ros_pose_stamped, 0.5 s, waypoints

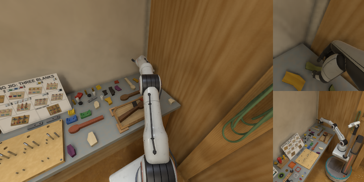R 816 -424 34, 19 4 -98, 30 -96 2, 21, tips 21 36 176, 22 97 178, 9 61 105, -14 57 94, -30 55 85. Base. Camera 17 114 672, 66 -36 -66, -48 -88 0
pose: {position: {x: 0.8160, y: -0.4244, z: 0.0337}, orientation: {x: -0.984, y: -0.149, z: -0.100, w: 0.006}}
gripper: {position: 0.0215}
thumb: {thumb_x: 0.0213, thumb_y: 0.0362, thumb_z: 0.1763}
index: {index_x: 0.0219, index_y: 0.0966, index_z: 0.1779}
middle: {middle_x: 0.0089, middle_y: 0.0614, middle_z: 0.1052}
ring: {ring_x: -0.0138, ring_y: 0.0570, ring_z: 0.0939}
little: {little_x: -0.0301, little_y: 0.0555, little_z: 0.0849}
base: {forward: 0.0000, left: 0.0000, turn_left: 0.000}

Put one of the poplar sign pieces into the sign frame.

pose: {position: {x: 0.8166, y: -0.4218, z: 0.0081}, orientation: {x: -0.983, y: -0.148, z: -0.107, w: 0.006}}
gripper: {position: 0.0213}
thumb: {thumb_x: 0.0215, thumb_y: 0.0365, thumb_z: 0.1761}
index: {index_x: 0.0213, index_y: 0.0956, index_z: 0.1779}
middle: {middle_x: 0.0088, middle_y: 0.0615, middle_z: 0.1054}
ring: {ring_x: -0.0139, ring_y: 0.0570, ring_z: 0.0940}
little: {little_x: -0.0295, little_y: 0.0553, little_z: 0.0843}
base: {forward: 0.0000, left: -0.0001, turn_left: 0.000}
